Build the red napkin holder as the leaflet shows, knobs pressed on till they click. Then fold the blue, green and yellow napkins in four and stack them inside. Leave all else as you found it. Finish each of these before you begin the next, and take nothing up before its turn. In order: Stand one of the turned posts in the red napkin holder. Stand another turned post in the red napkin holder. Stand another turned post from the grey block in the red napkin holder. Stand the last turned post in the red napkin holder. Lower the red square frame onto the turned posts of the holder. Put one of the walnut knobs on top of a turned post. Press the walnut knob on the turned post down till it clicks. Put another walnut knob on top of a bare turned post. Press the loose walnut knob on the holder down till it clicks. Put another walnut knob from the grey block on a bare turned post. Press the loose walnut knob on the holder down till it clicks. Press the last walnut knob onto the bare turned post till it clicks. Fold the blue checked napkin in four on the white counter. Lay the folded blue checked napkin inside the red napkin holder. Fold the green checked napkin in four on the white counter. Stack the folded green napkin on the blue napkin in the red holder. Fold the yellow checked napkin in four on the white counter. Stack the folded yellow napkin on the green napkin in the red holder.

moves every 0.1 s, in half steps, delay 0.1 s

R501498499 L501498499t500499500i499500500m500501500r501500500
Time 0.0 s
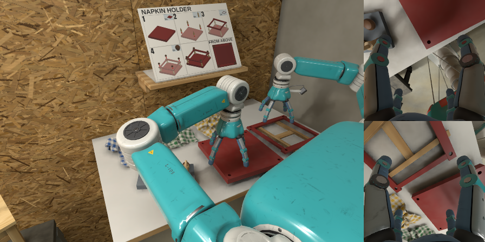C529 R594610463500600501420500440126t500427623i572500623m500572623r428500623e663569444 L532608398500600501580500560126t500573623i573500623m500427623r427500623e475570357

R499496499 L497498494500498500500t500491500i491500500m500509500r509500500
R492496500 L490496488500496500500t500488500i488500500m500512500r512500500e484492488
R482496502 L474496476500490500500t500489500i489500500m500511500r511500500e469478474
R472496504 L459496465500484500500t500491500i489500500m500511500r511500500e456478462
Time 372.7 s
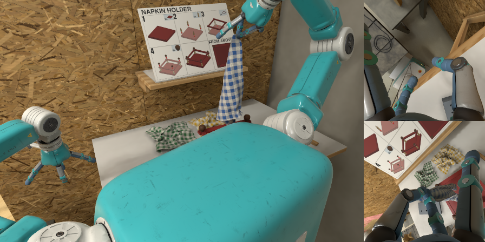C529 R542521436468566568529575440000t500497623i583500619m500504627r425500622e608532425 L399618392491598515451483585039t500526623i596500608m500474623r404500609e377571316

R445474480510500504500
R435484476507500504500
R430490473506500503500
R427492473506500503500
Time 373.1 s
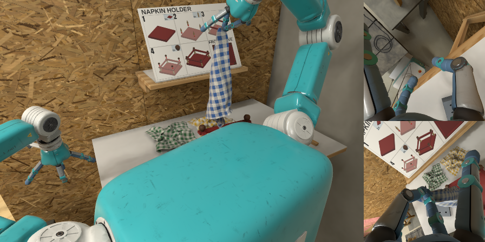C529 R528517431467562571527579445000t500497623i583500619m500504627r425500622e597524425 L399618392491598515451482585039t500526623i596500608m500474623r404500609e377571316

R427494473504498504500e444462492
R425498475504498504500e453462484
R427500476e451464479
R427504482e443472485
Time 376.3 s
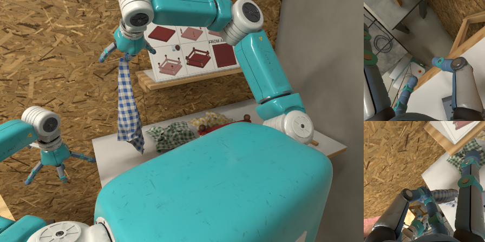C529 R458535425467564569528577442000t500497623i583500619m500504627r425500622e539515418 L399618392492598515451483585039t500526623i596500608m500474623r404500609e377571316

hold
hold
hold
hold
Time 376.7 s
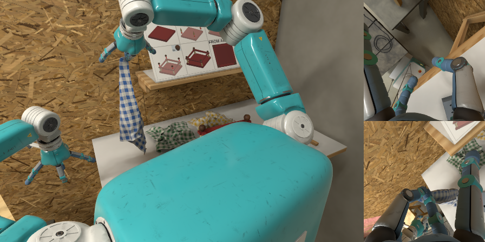C529 R458535425467564569528577442000t500497623i583500619m500504627r425500622e539515418 L399618392492598515451483585039t500526623i596500608m500474623r404500609e377571316

hold
hold
hold
hold
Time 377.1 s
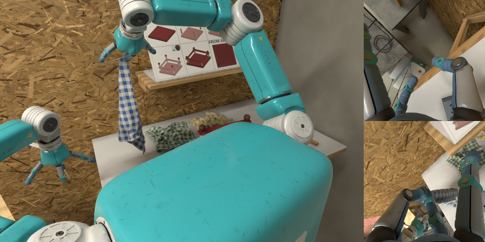C529 R458535425467564569528577442000t500497623i583500619m500504627r425500622e539515418 L399618392492598515451483585039t500526623i596500608m500474623r404500609e377571316

hold
hold
hold
hold
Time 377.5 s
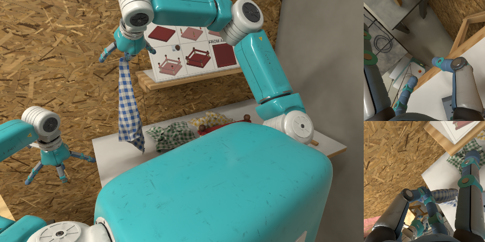C529 R458535425467564569528577442000t500497623i583500619m500504627r425500622e539515418 L399618392492598515451483585039t500526623i596500608m500474623r404500609e377571316

hold
hold
hold
hold
hold
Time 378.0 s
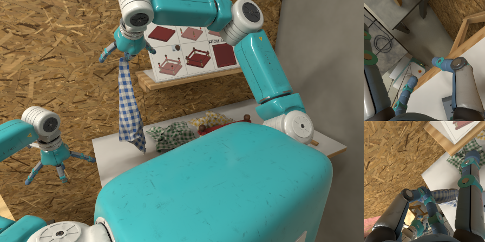C529 R458535425467564569528577442000t500497623i583500619m500504627r425500622e539515418 L399618392492598515451483585039t500526623i596500608m500474623r404500609e377571316

hold
hold
L503496500t500503500m500497500
R501496499499502501500 L503496500501498499500
R500496500494506503500 L506494500506496497500
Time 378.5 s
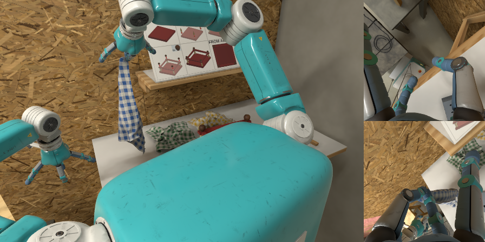C529 R458535425467564569527577442000t500497623i583500619m500504627r425500622e539515418 L399618392492598516451482585042t500528623i596500608m500472623r404500609e377571316

R497498500492510506500 L507492501507496495500
R497498500491512510500 L510490504508494494500
R497498503489514512500 L514490505510492493500
R499496504486516512500 L517490505511492491500
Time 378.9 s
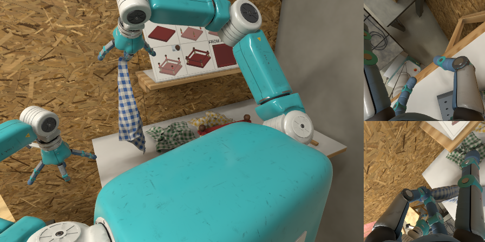C529 R457535426469567568519574436000t500497623i583500619m500504627r425500622e538516418 L401617393495598520447480582045t500529623i596500608m500471623r404500609e377572315

R497496503485518513500 L516488504512490490500
R496498502485520513500 L514488505514490488500
R494498503485520513500 L516488506514490488500
R496496504485518516500 L517488508512490490500
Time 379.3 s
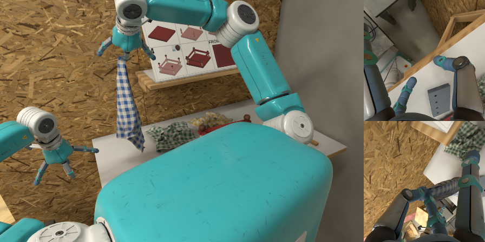C529 R456535427471572564500566425000t500497623i583500619m500504627r425500622e536517418 L405615395502595531438477575045t500529623i596500608m500471623r404500609e376573312

R497496503485518516500 L519488506512490490500
R497496503485518513500e499498499 L517488505512490490500
R496498502485518513500 L514488505512490490500
R497496503484520515500 L516488506515490489500
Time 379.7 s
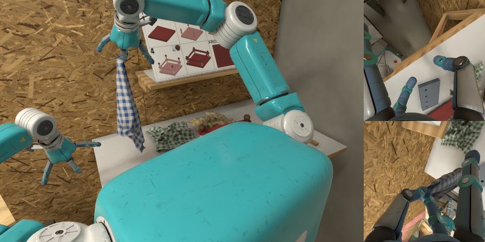C529 R455535428472575560485558420000t500497623i583500619m500504627r425500622e535517418 L408613397506592538432476569045t500529623i596500608m500471623r404500609e376573310

R497498506484520515500 L519488506515490489500
R496498504485518513500 L517488505512490490500
R496498502486518515500 L517488505512490490500
R497496503486518515500 L517488505512490490500
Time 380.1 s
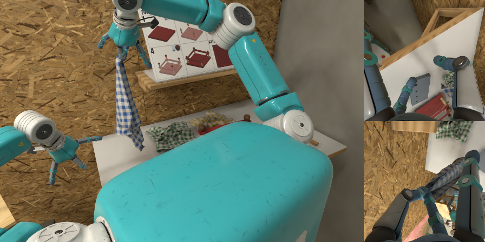C529 R454535429471579554465544417000t500497623i583500619m500504627r425500622e534518419 L412611398510587549424475560045t500529623i596500608m500471623r404500609e375574308

R497496503484518515500 L516488506512492490500
R497496503484518515500 L517488508512492490500
R497498503485520513500 L519488506512490490500
R496498504485520513500 L517488505514490491500
